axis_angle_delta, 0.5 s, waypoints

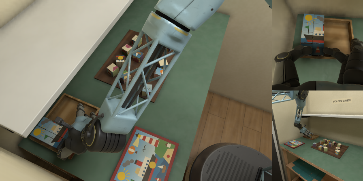R 809 394 55, 64 10 -76, 18 -98 2, 32, tips 0 -28 157, 30 111 168, 0 27 160, -30 111 168. Camera 482 459 738, 29 -45 -84, -83 -56 1

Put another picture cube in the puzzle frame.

position: -1.3 -4.7 3.5; rotation: -0.01 -0.09 -1.00 9.5; gripper: 4.0; thumb: 0.0 -0.4 0.1; index: 0.0 1.1 -0.9; middle: 0.0 0.4 0.0; ring: 0.0 1.1 -0.9
